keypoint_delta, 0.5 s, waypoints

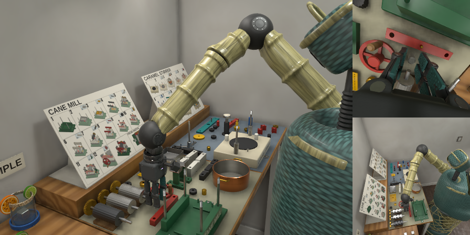R -85 594 847, 0 100 0, -44 0 -90, 29. Base. Camera 632, -1 34 94, 100 3 0

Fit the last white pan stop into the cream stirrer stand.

R500513500 B500500500
